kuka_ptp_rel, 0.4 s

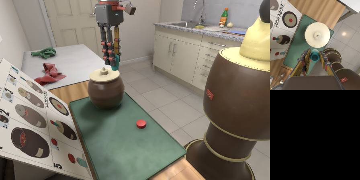R joints -4 20 25 83 1 51 34, 648 48 246, 0 1 -100, -50 -87 -1, 34. Torso joints 243. Camera 583 590 431, -2 -85 -52, -100 3 -1

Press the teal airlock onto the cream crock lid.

PTP_REL {A1 3.49, A2 5.42, A3 -2.73, A4 -6.94, A5 -0.03, A6 4.20, A7 -3.46}
GRIP(24.3)
